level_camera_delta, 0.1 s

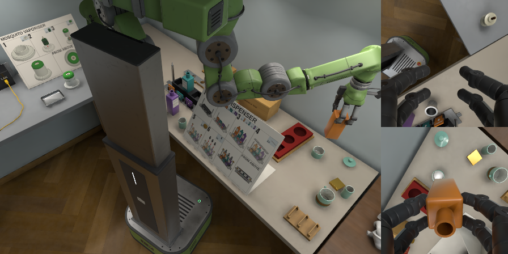R 565 750 718, 1 100 0, -21 0 -98, 41, tips 18 -28 146, 18 29 146, -18 29 146, -18 -28 146. L -440 795 1157, 0 100 0, -13 0 99, 39, tips 18 28 147, 18 -28 147, -18 -28 147, -18 27 147. Base. Camera 1039, -1 75 66, 100 1 0

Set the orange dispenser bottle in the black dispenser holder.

R461499543500482501485t500532486i500456478m500455478r500543478 L499500500500500500501i500499500m500499500r500500500 B500500500
